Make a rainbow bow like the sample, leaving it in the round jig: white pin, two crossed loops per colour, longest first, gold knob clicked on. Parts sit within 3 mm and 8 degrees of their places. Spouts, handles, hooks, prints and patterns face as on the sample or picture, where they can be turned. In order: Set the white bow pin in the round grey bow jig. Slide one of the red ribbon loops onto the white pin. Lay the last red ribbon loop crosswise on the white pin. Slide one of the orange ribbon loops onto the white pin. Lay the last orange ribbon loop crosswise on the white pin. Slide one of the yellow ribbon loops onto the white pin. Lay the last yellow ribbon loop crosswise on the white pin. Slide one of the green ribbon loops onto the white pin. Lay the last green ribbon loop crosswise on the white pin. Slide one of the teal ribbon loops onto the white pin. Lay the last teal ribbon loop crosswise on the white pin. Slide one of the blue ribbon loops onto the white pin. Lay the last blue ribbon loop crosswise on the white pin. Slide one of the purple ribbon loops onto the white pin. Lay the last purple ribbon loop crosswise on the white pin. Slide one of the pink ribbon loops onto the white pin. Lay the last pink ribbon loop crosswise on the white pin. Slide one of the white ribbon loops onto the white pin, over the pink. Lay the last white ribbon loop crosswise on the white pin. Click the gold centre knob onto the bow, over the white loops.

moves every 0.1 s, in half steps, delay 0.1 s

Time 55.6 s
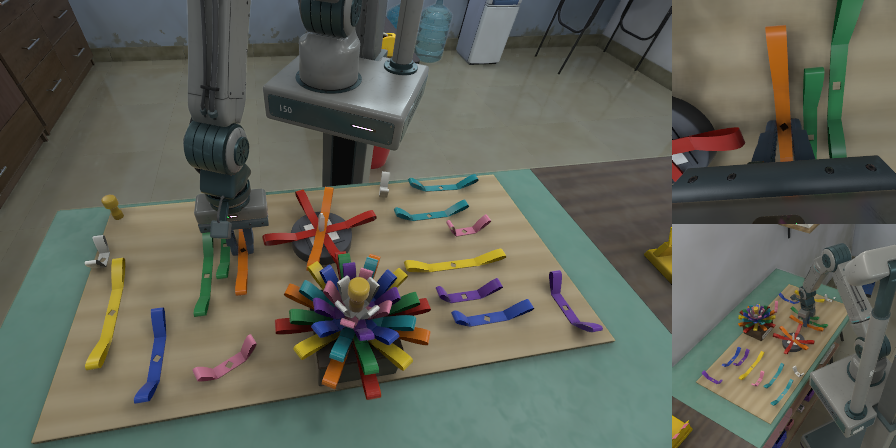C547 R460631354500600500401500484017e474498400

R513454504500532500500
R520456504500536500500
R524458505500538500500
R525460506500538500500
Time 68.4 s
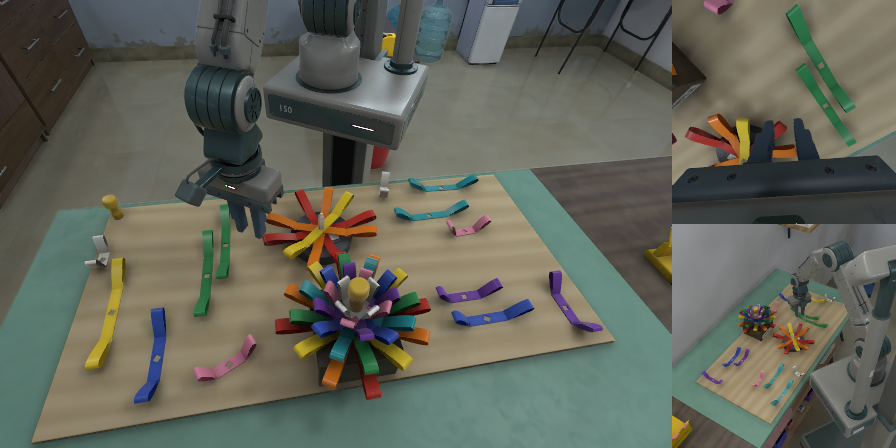C547 R462614346500600501406499533026e479493403

R407516455500476500500
R405516454498476499500
R408516453498474499500
R407516455499474502500
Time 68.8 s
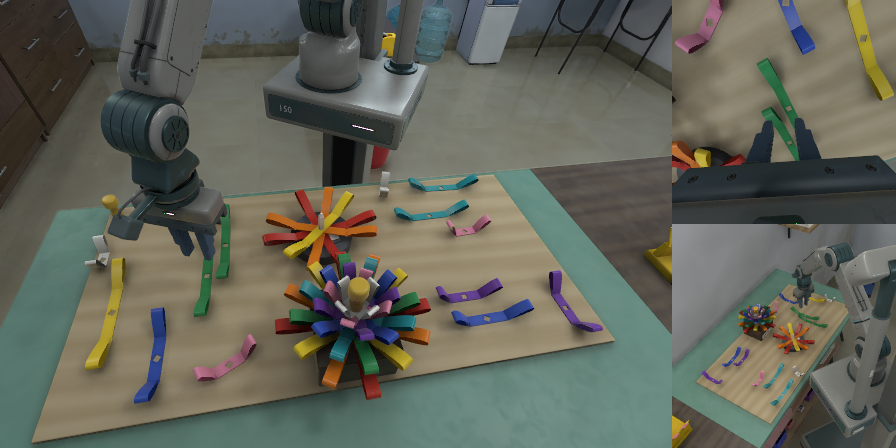C547 R442618336500600501401500515026e466504398

R407516455499476502500
R407518455500476500500
R414518459498476499500
R428518463498476501500
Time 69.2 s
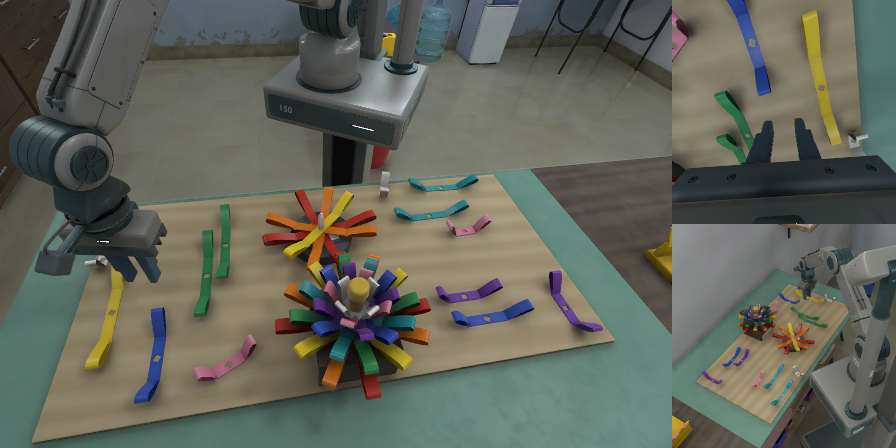C547 R425621328500600501400500499026e458515394

R446516473499476502500
R462516480500476500500
R480510490
hold
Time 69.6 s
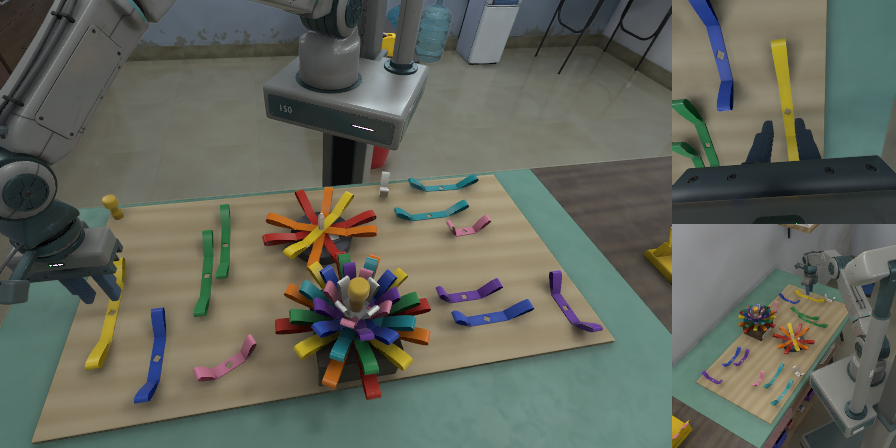C547 R413625322500600501402500481026e450528392

R500498500499500502500
hold
R500504500
R502520501
